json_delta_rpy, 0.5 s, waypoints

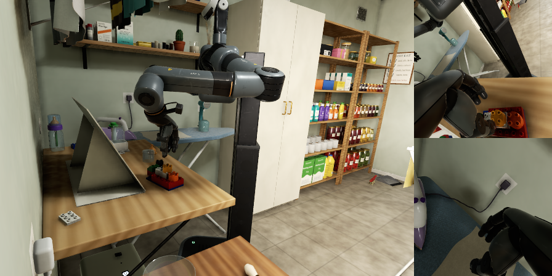R 471 -331 184, 1 0 -100, 71 -71 0, 43, tips 17 17 123, 26 76 125, 6 76 125, -13 40 66. L 194 449 119, 0 1 -100, 18 98 1, 41, tips 17 -18 123, 26 -76 124, 6 -75 124, -13 -40 67. Base. Camera 36 1207 347, 4 -97 -23, -100 -5 5

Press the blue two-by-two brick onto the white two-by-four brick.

{"right": {"position": {"x": 0.5, "y": 1.4, "z": -0.4}, "rotation": {"roll": -0.1, "pitch": 0.0, "yaw": 0.0}, "thumb": {"thumb_x": 0.1, "thumb_y": -0.6, "thumb_z": 0.0}, "index": {"index_x": 0.1, "index_y": 0.0, "index_z": 0.0}, "middle": {"middle_x": 0.0, "middle_y": 0.1, "middle_z": 0.0}, "ring": {"ring_x": -0.2, "ring_y": -0.2, "ring_z": -0.1}}, "left": {"position": {"x": -1.3, "y": 0.7, "z": 0.1}, "thumb": {"thumb_x": -0.1, "thumb_y": 0.1, "thumb_z": 0.0}, "index": {"index_x": 0.2, "index_y": -0.2, "index_z": 0.5}, "middle": {"middle_x": 0.0, "middle_y": -0.4, "middle_z": 0.0}, "ring": {"ring_x": 0.0, "ring_y": 0.0, "ring_z": 0.1}}, "base": {"forward": 0.0, "left": 0.0, "turn_left": 8.3}}
